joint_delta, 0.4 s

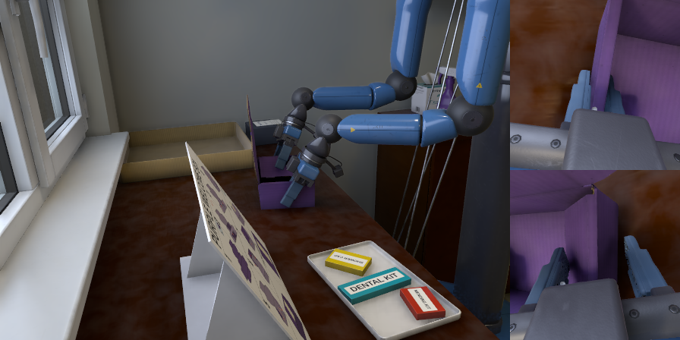R joints -5 -3 96 20 -66 -3, 510 -111 50, 42 35 -84, 15 -94 -31, 65. L joints -20 -4 93 -12 -60 23, 504 102 25, 52 -1 -85, -1 -100 0, 13. Torso joints 718. Base. Camera 596 1161 503, -1 -94 -34, -100 3 -5

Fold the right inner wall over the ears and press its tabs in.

R396474503252567694499 L497497490491526512487 B500500500
